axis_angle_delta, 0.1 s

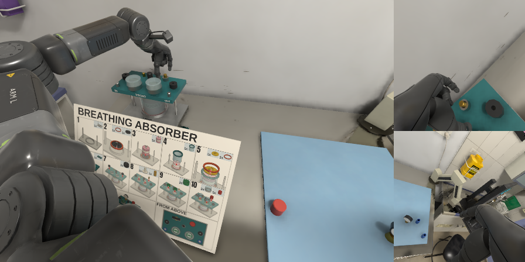R 366 -385 483, 0 0 -100, 100 0 0, 96, tips 15 -12 123, 21 106 124, 4 106 125, -13 107 122, -28 104 102. L 483 605 189, -1 0 -100, -95 -31 1, 43, tips 12 -9 125, 15 -90 125, 6 -44 74, -10 -40 66, -21 -39 60. Base. Head 41 45. Camera 54 56 550, 53 46 -71, 66 -75 0

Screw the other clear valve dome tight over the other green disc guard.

right position: 0.0 -0.1 0.0; thumb: 0.0 0.0 0.0
left position: -1.0 -2.6 -0.1; rotation: 0.08 -0.48 0.87 0.3; gripper: 4.7; thumb: 0.7 0.4 0.0; index: 0.0 0.0 0.0; middle: 0.0 0.0 0.0; ring: 0.0 0.0 -0.1; little: -0.1 0.0 0.0
base: 0.0 0.0 0.0
